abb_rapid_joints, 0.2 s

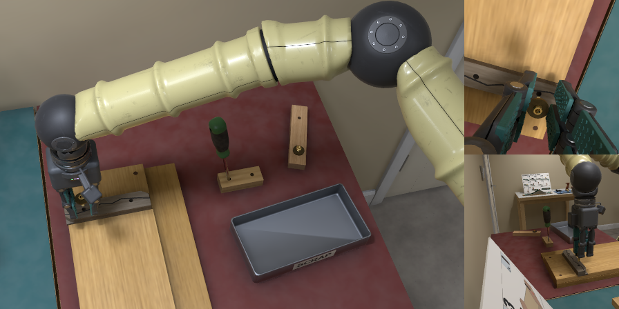R joints 109 8 57 77 -63 -66 -98, 834 103 109, 0 1 -100, 41 91 1, 24. Torso joints 662. Base. Camera 274 316 1099, 39 -41 -82, -64 -77 8
MoveAbsJ [108.6,7.7,57.0,76.8,-62.7,-66.3,-97.6], vmax, fine, tool0;
g_MoveTo 23.8;
Set_torso [661.5];
Set_base [0.0,0.0,0.0];

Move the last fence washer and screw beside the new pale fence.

MoveAbsJ [109.0,8.6,56.7,77.9,-62.8,-66.0,-97.7], vmax, fine, tool0;
g_MoveTo 16.1;
Set_base [-0.1,0.0,0.0];
